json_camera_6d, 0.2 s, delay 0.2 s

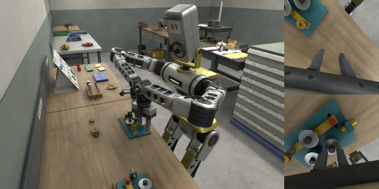R -33 120 1182, 1 90 45, 1 -45 90, 23. L 8 156 948, 1 90 44, 77 28 -57, 40. Base. Camera 690, 0 -90 -44
{"right": {"position": [-0.033, 0.120, 1.182], "rotation": [-1.000, 0.006, 0.017, 0.013, -0.445, 0.895], "gripper": 0.023}, "left": {"position": [0.008, 0.156, 0.948], "rotation": [0.638, -0.343, 0.689, 0.770, 0.278, -0.574], "gripper": 0.040}, "base": [0.000, 0.000, 0.000]}

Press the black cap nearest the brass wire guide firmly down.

{"right": {"position": [-0.033, 0.113, 1.178], "rotation": [-1.000, 0.006, 0.018, 0.013, -0.445, 0.896], "gripper": 0.030}, "left": {"position": [0.008, 0.156, 0.948], "rotation": [0.638, -0.343, 0.689, 0.770, 0.278, -0.574], "gripper": 0.040}, "base": [0.000, 0.000, 0.000]}
